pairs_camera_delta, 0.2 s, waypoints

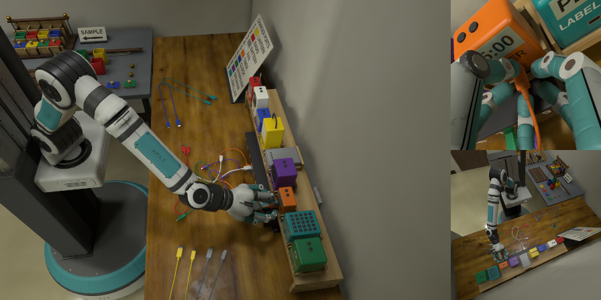R 135 171 898, 86 22 46, -49 59 64, 27, tips 0 -22 146, 21 -7 146, 12 17 146, -13 17 146, -21 -7 146. Base. Camera 906, 1 -63 -78

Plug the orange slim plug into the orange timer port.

position x=+0 y=+0 z=-1 grip=+5 thumb thumb_x=+0 thumb_y=-4 thumb_z=+1 index index_x=+2 index_y=+0 index_z=+0 middle middle_x=+2 middle_y=+2 middle_z=+1 ring ring_x=-1 ring_y=+2 ring_z=+0 little little_x=-2 little_y=-1 little_z=+0
